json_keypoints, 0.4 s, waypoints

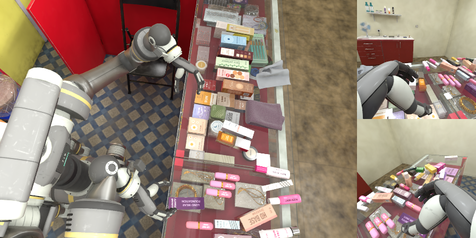R 553 -69 201, 68 33 -65, 34 -93 -12, 57, tips 13 5 104, 18 75 105, 3 74 105, -10 75 102, -24 77 91. L 561 280 200, 11 -70 -70, -99 -6 -10, 59, tips 13 -4 105, 18 -76 105, 3 -76 105, -10 -77 102, -23 -78 90. Camera 561 -109 849, -2 40 -92, 99 14 3
{"right": {"points": [470.5, -108.7, 278.5, 539.6, -32.9, 205.2, 565.5, -105.0, 195.8], "thumb": [12.8, 4.7, 104.2], "index": [17.7, 74.6, 104.9], "middle": [3.3, 74.3, 105.2], "ring": [-10.4, 75.3, 102.2], "little": [-23.5, 77.0, 91.1]}, "left": {"points": [547.7, 365.0, 284.4, 521.8, 278.0, 196.5, 600.6, 283.0, 204.1], "thumb": [12.7, -3.6, 104.8], "index": [17.7, -75.5, 105.2], "middle": [3.4, -75.5, 105.2], "ring": [-10.4, -76.6, 102.1], "little": [-23.4, -77.9, 90.5]}}

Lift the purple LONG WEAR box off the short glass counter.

{"right": {"points": [483.0, -73.6, 190.3, 553.3, -28.7, 95.7, 560.1, -106.1, 95.9], "thumb": [12.9, 4.2, 104.1], "index": [17.7, 74.9, 104.8], "middle": [3.4, 74.2, 105.3], "ring": [-10.5, 75.1, 102.2], "little": [-23.5, 76.9, 91.2]}, "left": {"points": [616.6, 320.3, 292.3, 570.8, 256.6, 192.9, 651.3, 249.8, 193.0], "thumb": [12.8, -2.2, 104.7], "index": [17.6, -75.9, 105.1], "middle": [3.5, -75.8, 105.3], "ring": [-10.5, -76.2, 102.1], "little": [-23.5, -77.9, 90.5]}}
